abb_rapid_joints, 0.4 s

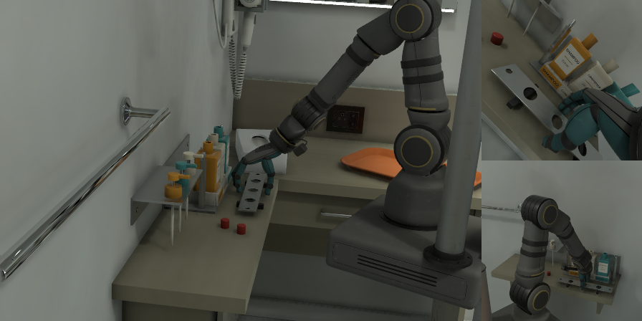R joints -2 4 2 140 93 14 -111, 415 79 19, 3 2 -100, 90 44 3, 51, tips 13 7 104, 18 71 105, 4 71 105. Torso joints 496. Base. Camera -360 1397 571, 50 -81 -30, -84 -54 5
MoveAbsJ [-2.4,3.8,1.5,140.3,92.9,13.8,-110.7], vmax, fine, tool0;
g_MoveTo 51.4;
Set_thumb [12.6,7.3,104.3];
Set_index [18.1,71.5,105.4];
Set_middle [3.5,71.2,105.3];
Set_torso [495.7];
Set_base [0.0,0.0,0.0];

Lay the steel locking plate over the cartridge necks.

MoveAbsJ [-2.4,3.8,1.5,140.3,92.8,13.9,-110.6], vmax, fine, tool0;
g_MoveTo 37.9;
Set_thumb [12.7,14.9,104.4];
Set_index [18.1,64.1,105.4];
Set_middle [3.6,63.9,105.4];
Set_base [0.0,-0.1,0.0];
